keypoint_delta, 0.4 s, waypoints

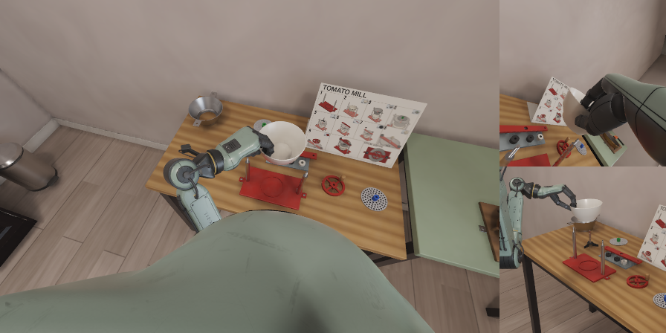R 29 543 394, 54 78 31, 63 -62 47, 0, tips 20 49 148, 27 69 149, 5 62 149, -16 66 145. Camera 861, 0 85 52, 100 0 0

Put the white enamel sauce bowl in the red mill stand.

R500643500501500500501499500t496520492i499485494m501493496r500497499
